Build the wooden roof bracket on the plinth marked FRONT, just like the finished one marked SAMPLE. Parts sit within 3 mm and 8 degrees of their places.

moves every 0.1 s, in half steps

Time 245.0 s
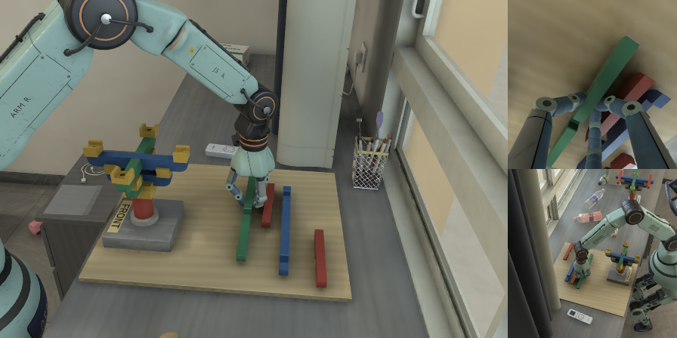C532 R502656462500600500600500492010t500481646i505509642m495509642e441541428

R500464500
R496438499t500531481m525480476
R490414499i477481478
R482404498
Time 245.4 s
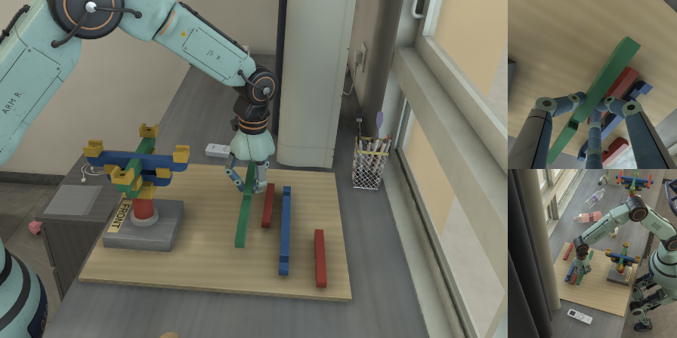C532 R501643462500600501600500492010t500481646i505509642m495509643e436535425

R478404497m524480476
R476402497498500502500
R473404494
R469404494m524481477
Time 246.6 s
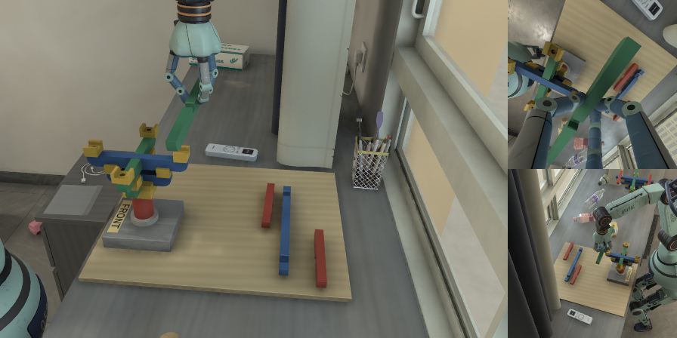C532 R471589457499600497600501492010t500481646i505509642m495509643e403516407

R407488485497502504500
R411502486495500503500
R421512489
R441522492497500504500
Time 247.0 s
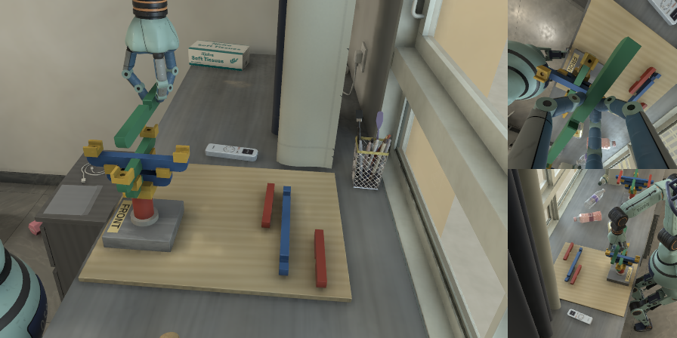C532 R452589454498600495600502492010t500481646i505509642m495509643e392513397

R462528495
R480528497
R492522499500500502500
R498514500
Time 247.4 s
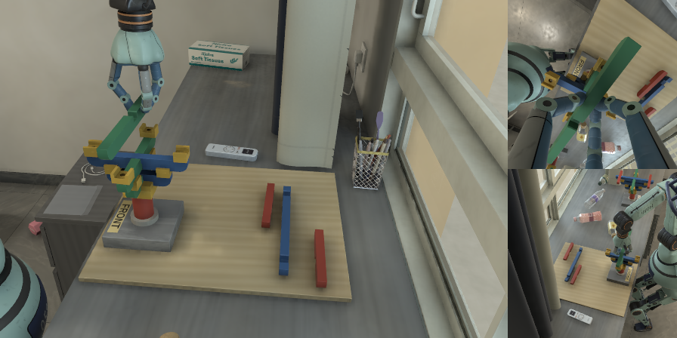C532 R447594454497600494600503491010t500481646i505509642m495509643e390513395

R502508500
hold
hold
hold
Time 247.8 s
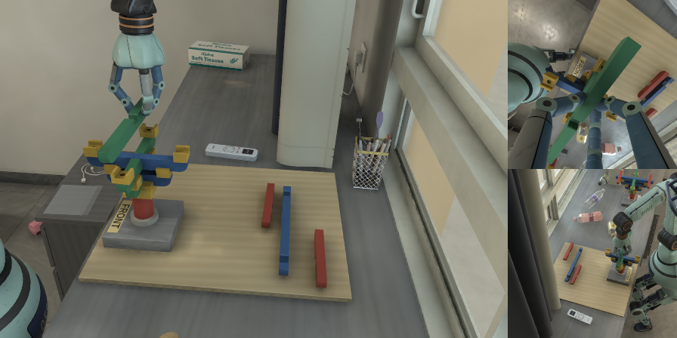C532 R447595454496600494600503491010t500481646i505509642m495509643e390513396

R500512500
R500524502502498502500
R502534502504498503500
R504534503504498503500
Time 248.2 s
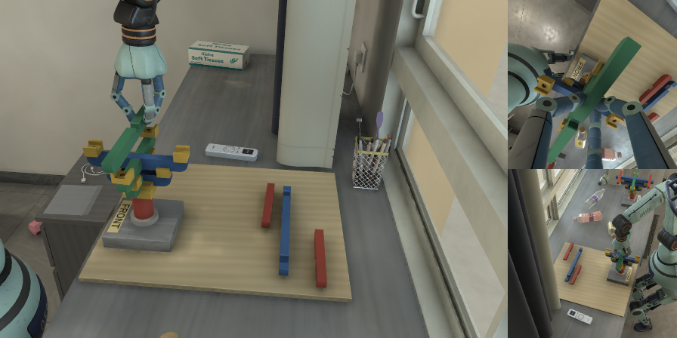C532 R447601454495600496600505493010t500481646i505509642m495509643e391513397

R504530501
R502524500
R500520500
R500514500
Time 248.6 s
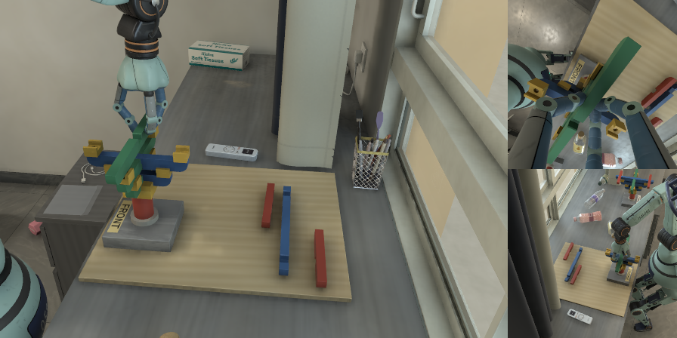C532 R448606454494600496600505493010t500481646i505509642m495509643e393513399

R500510500
R500508500
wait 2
Rt500516492i488489491m513489490
R500498500t500500499i499500500m501500500
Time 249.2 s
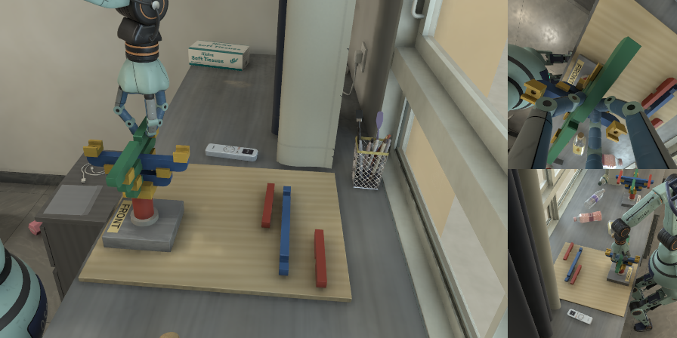C532 R448607454495600497600505493010t500481646i505509642m495509643e393513399

Rt500498500i502501500m498501500
R500498500t500496500i503502500m497502500
R500496500t500494500i509503501m491504501
R500494500t500493500i512503503m488503502
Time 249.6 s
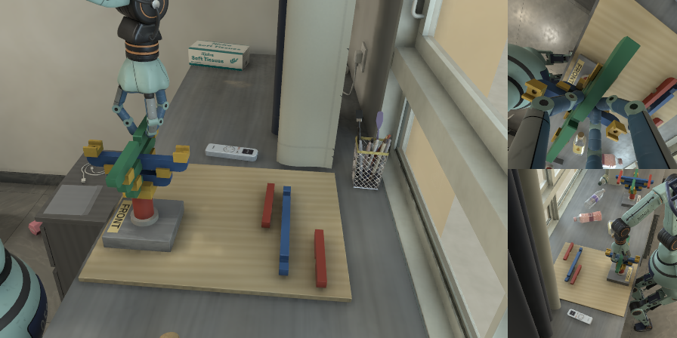C532 R448607454494600496600505493019t500476646i508511642m491511643e393513399

R500492500t500497500i512502504m488502503
R502488500i509501503m492501502
R502474498m495501501
R505460497t500501500i503501501
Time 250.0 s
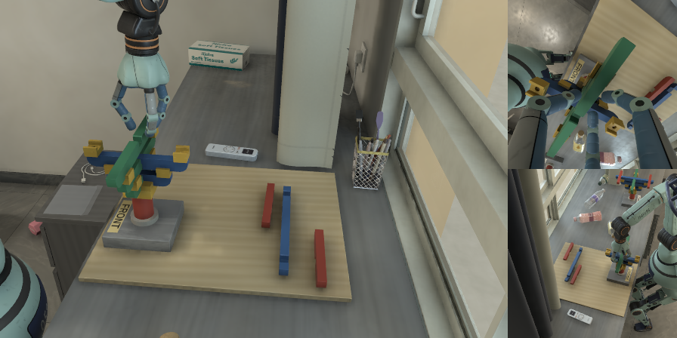C532 R448603454494600497600505493035t500473646i521513646m479513646e392513398

R523460491502500500500
R549470484i502500500
R570486475i501500500
R583502471500500498500
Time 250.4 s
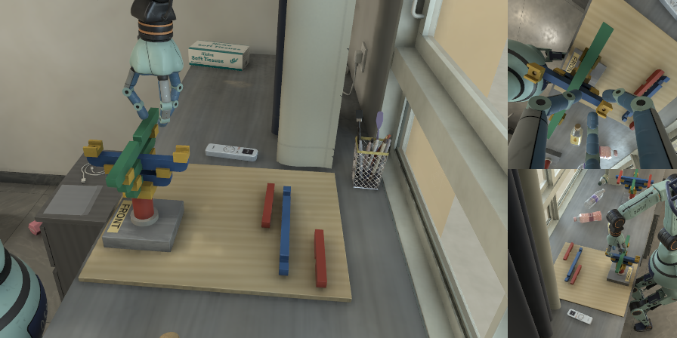C532 R458597451494600498600506493036t500473646i523513646m478514646e394513400

R587516469501500496500
R587528469
R585540471501500496500
R582548473
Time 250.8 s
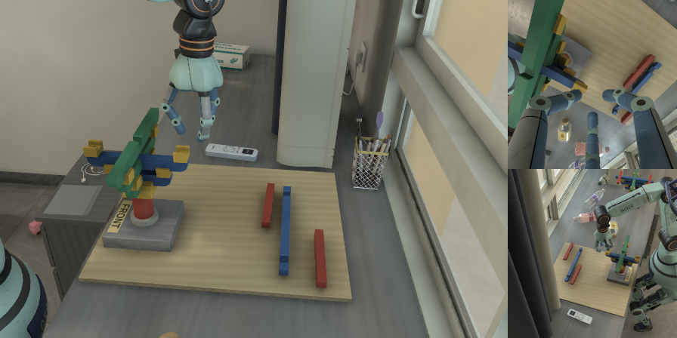C532 R476602444495600499600505493036t500473646i523513646m478514646e404516407

R576552474
R574558474501500496500
R572564476
R570566475501502496500
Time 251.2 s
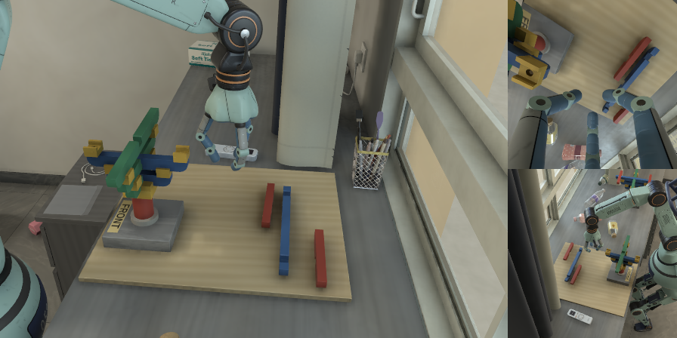C532 R492614438496600499600504493036t500473646i523513646m478514646e418521411

R568570477
R565572479501500496500
R563572480
R561572480501500496500
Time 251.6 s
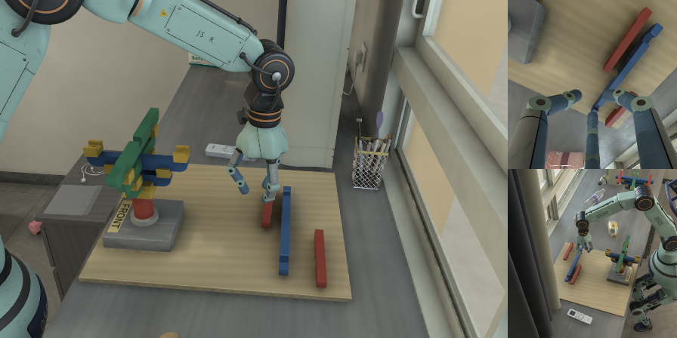C532 R507629433497600500600503492036t500473646i523513646m478514646e432529413

R555570481
R549566482
R540556487
R532548490
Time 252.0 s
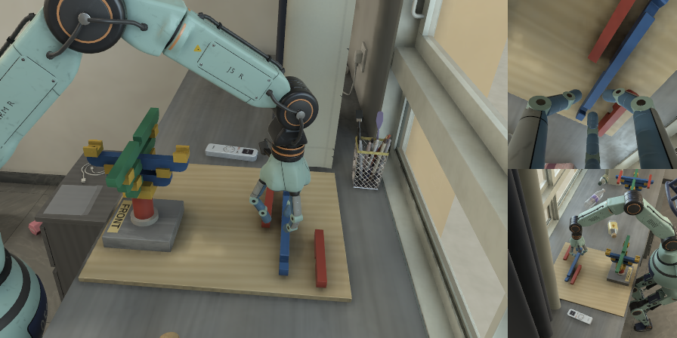C532 R518644429498600500600502492036t500473646i523513646m478514646e444539413

R519532495501500496500
R510522497
R504514499
hold
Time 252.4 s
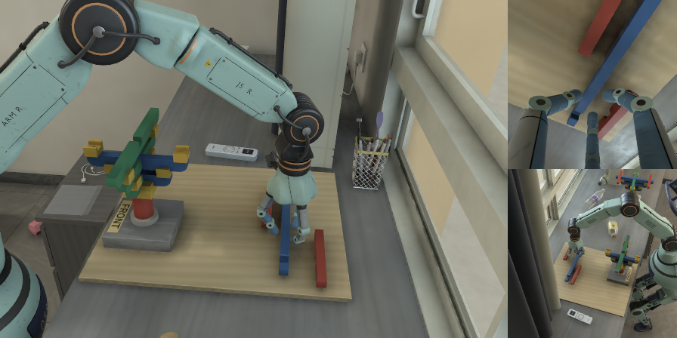C532 R521649428500600500600500492036t500473646i523513646m478514646e447542413

R502502500
hold
R500500500
hold
hold
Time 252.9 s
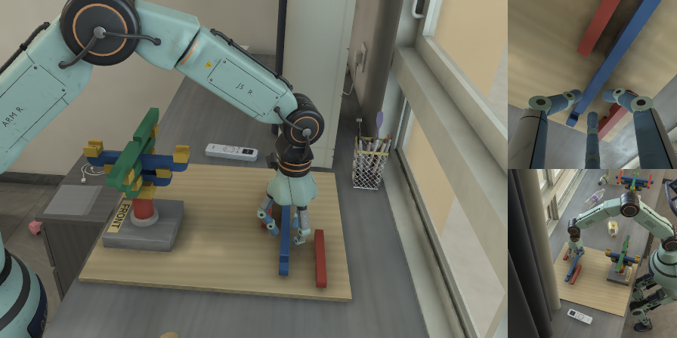C532 R521649428500600500600500492036t500473646i523513646m478514646e447542413

R498510498500502500500
R498520498
R500526500
R500528500
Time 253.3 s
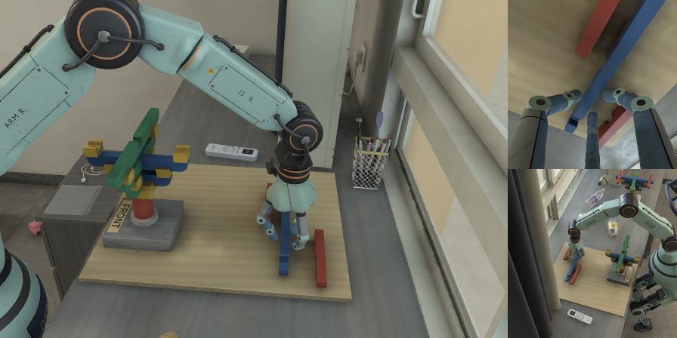C532 R521653428500600500600500491036t500473646i523513646m478514646e448543414

R500522500
R500512500
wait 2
R500500500
hold
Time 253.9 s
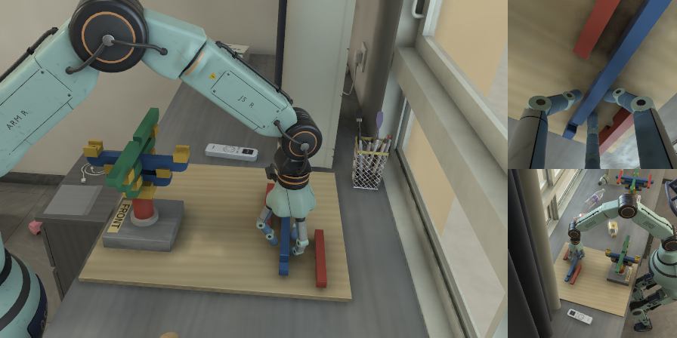C532 R521656428500600500600500491036t500473646i523513646m478514646e449545414

Rt500505500i495497500m504497500
Rt500512500i490494500m509494500
hold
Rt500501499i497498498m502498499
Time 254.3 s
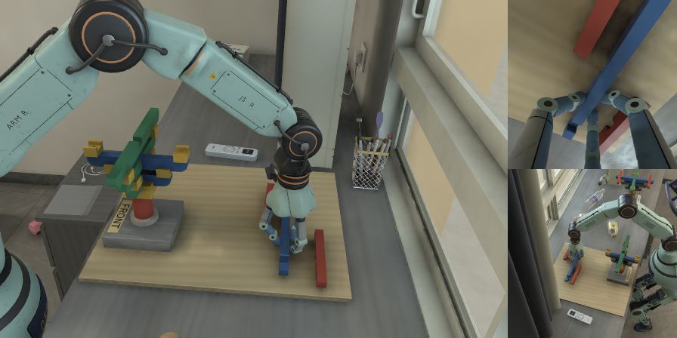C532 R521656428500600500600500491023t500480648i516511648m484511647e450545414

Rt500512492i484489489m515490490
Rt500523484i473482477m527483478
R500498500t500528482i470481474m530482475
R500482500t500529482i478482479m521482480
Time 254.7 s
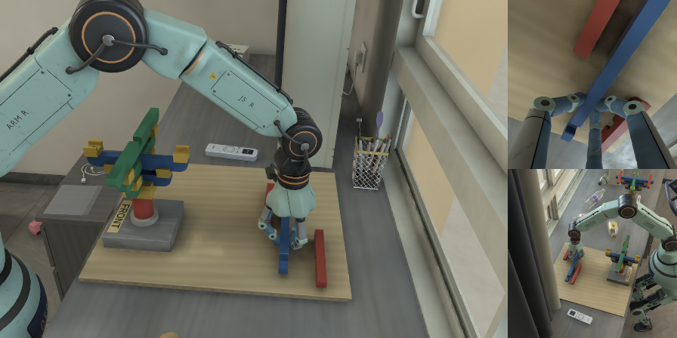C532 R520655428500600500600500491011t500481645i505509641m495509640e449544414

R498464500500502500500t500531481i476481478m523481479
R486442502500508500500t500530482
R471424504500514500500
R456414508500520500500i476480477
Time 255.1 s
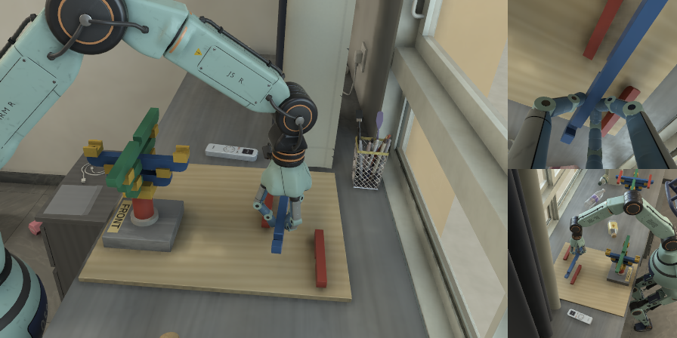C532 R516642429500600500599500484010t500481645i505509641m495509641e443538413

R444416509502526500500
R438418510502532500500m523481478
R434422509502532502500
R432424511502534502500
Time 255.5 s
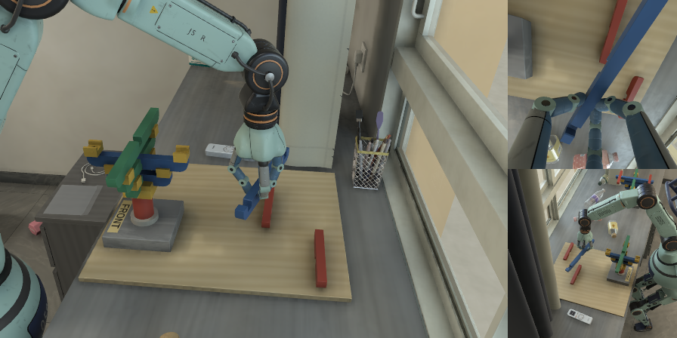C532 R503624431501600501592500462010t500481645i505509641m495509641e428526411

R430430513504536503500
R430434513504536503500
R428438512502536502500
R428444512502536502500
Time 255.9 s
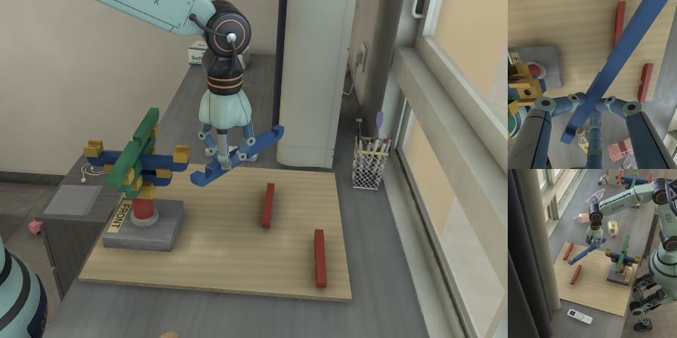C532 R487610434501600503579501439010t500481645i505509641m495509641e411518407

R430450511502534500500
R430452511502536500500
R430456513502536500500
R430462513502534500500
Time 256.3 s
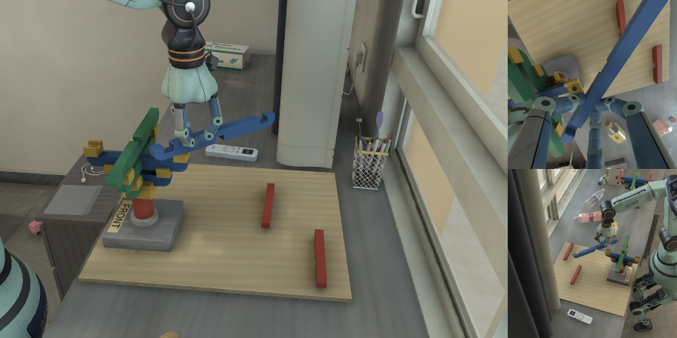C532 R472601436503600503560501420010t500481645i505509641m495509641e395514402

R428464512504536501500
R430468511504536501500
R430474511502534502500
R430476513502536500500
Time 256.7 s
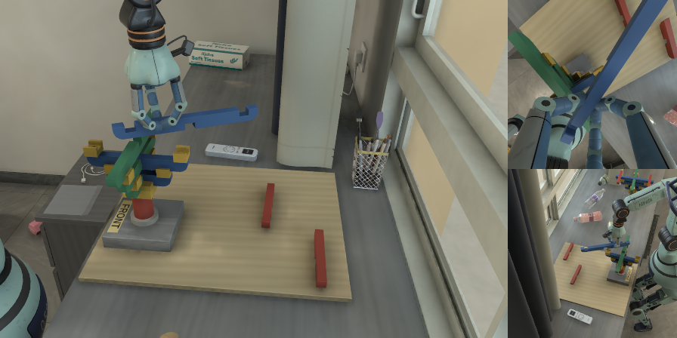C532 R457594439504600504537502407010t500481645i505509641m495509641e382513394

R430480513502536500500
R428482510502536500500
R430486511502534500500
R432492511502534500500
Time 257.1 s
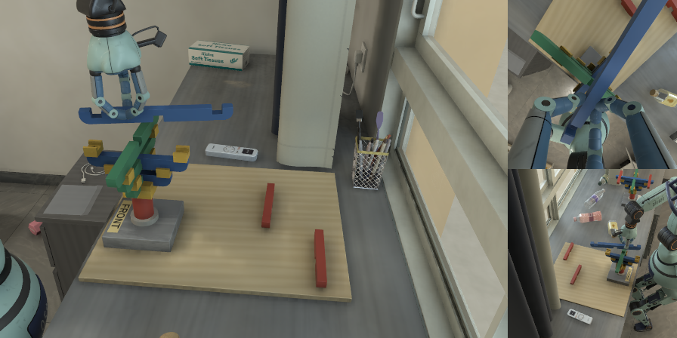C532 R442591441507600504511503401010t500481645i505509641m495509641e373514383

R438496512502532500500
R448504509502526500500
R463514507500520500500
R477518505500512502500
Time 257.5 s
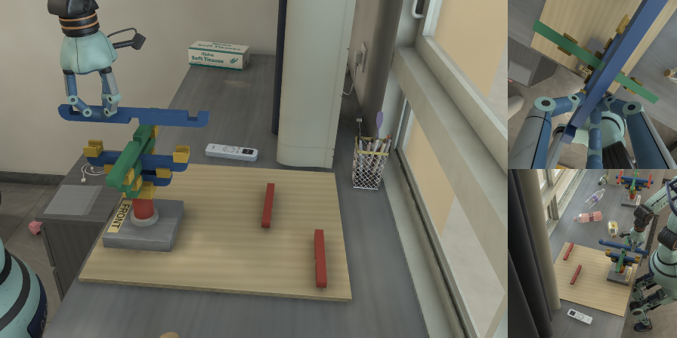C532 R431592443508600503493503400010t500481645i505509641m495509641e373516374

R490518503
R498512502
R500508500500500500500
hold
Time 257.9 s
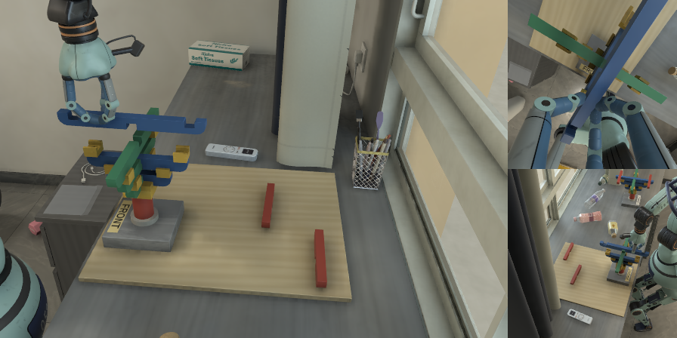C532 R431595443507600503492503400010t500481645i505509641m495509641e374516374

hold
hold
R502508498
R502518498498500498500
R502522498
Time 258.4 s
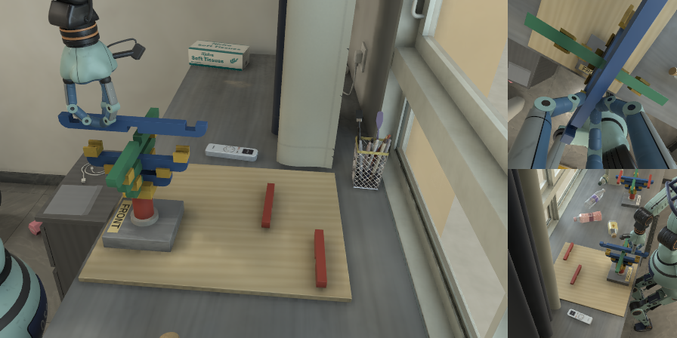C532 R431597443508600502492503400010t500481645i505509641m495509641e374516374

R502522498498500498500
R502518498
R500514498
R500514500
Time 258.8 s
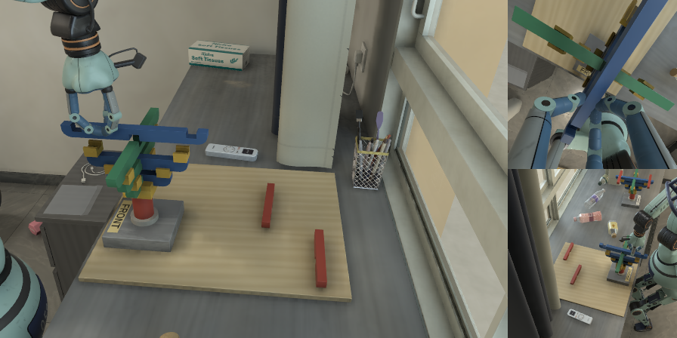C532 R431601443509600502492502400010t500481645i505509641m495509641e374516375

R500514500
R500516500
R500516500
R500516500
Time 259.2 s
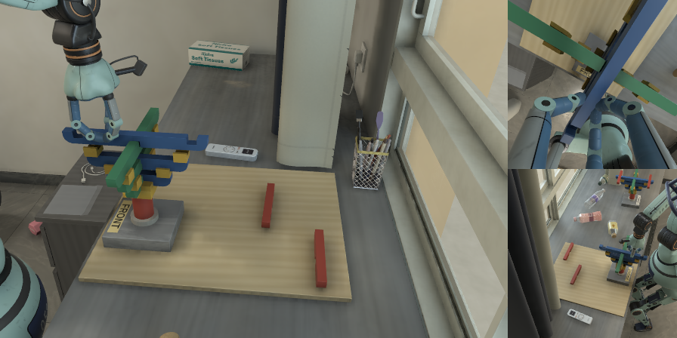C532 R431604443509600501492502400010t500481645i505509641m495509641e375515376

R500514500
R500510500
R500508500
hold
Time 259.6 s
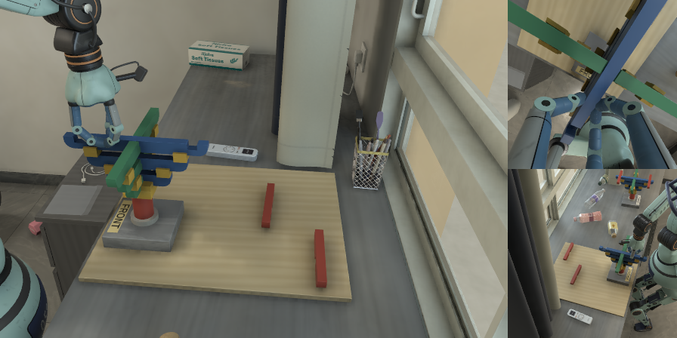C532 R431607443509600502492502400010t500481645i505509641m495509641e375515377

hold
Rt500523487i481485483m518485484
R500500500t500508497i493494496m507494496
R500498498t500499500i501500500m499500500
Rt500497500i503502500m497502500
R500498500t500496500i504502500m496502500
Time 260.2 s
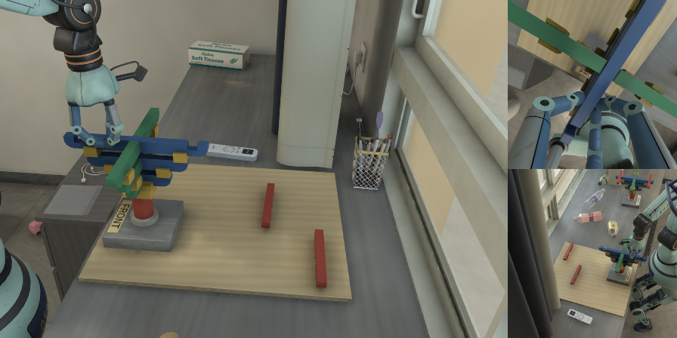C532 R431607442509600502492502400015t500478646i507510642m493510642e375515377

R500496500
R500492500
R500486500i506502502m495501502
R500472500500498500500t500499500i510502503m491502503
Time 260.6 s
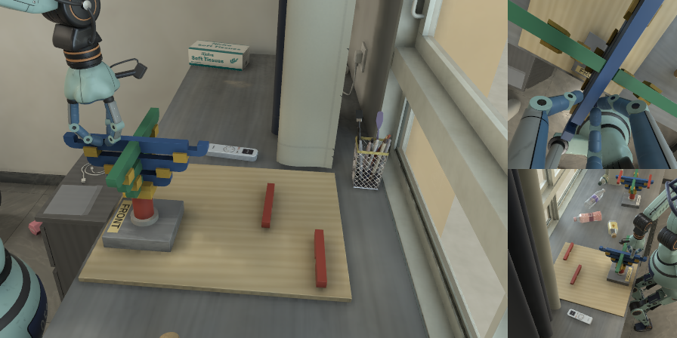C532 R431605442509600501492502400021t500476646i510512642m490511642e375515376

R506460499500496500500t500498501i511502504m490502504
R531458496498488502500i508501503m492501503
R557464494498476502500i505500502m494501502
R575472494500468502500
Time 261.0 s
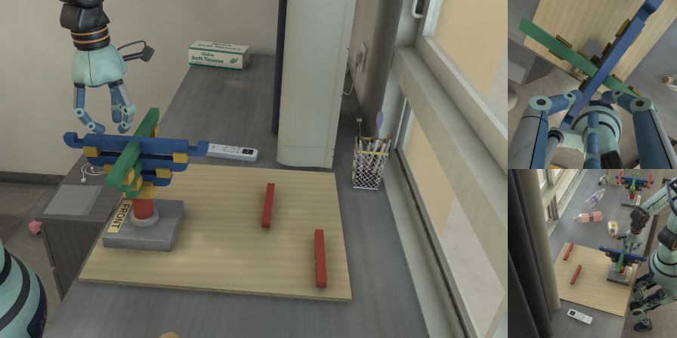C532 R438596442508600502502502400034t500474646i521513646m479513646e374515380

R582480493500466502500i502500500m498500501
R588488492498464500500
R588494492498464500500
R586500492498464500500
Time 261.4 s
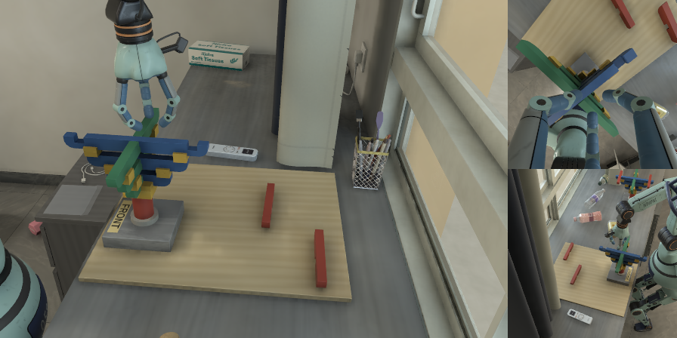C532 R456593440505600503528502404036t500474647i522513646m477513647e381513392

R586504492498464500500
R586510492498464500500
R588516492498464500500
R588522492498464500500
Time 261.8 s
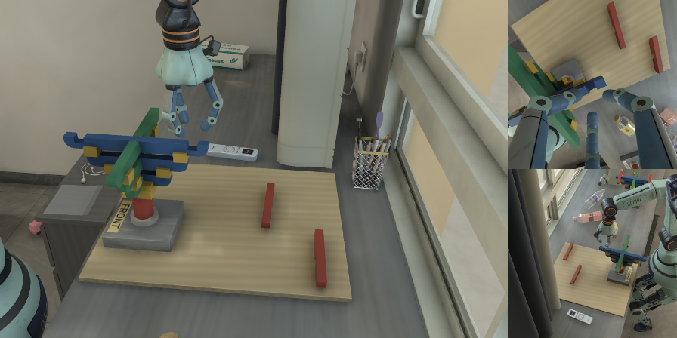C532 R475595438503600503553501415036t500474647i522513646m477513647e395514402

R586526494498464500500
R586534492498464500500
R584540491498464498500
R584548491498464498500
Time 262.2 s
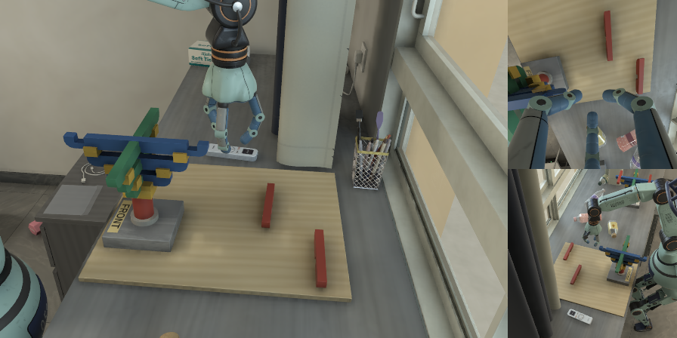C532 R493602436501600503574501432036t500474647i522513646m477513647e412519408

R584554493498466500500
R584560493498466500500
R582564493498466498500
R578568492498468498500
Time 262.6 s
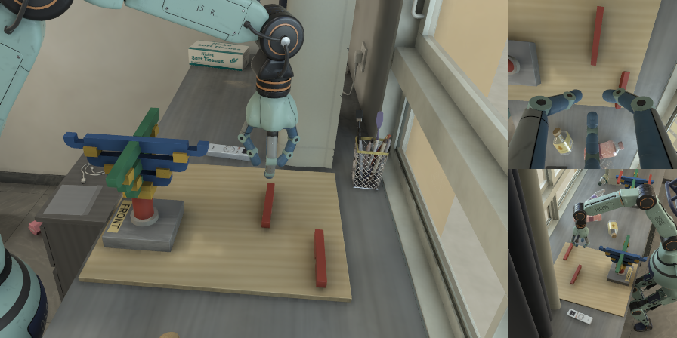C532 R512615435500600502589501454036t500474647i522513646m477513647e431528412

R574572494498470498500
R572576494498470498500
R567578495498472498500
R561578494498474498500
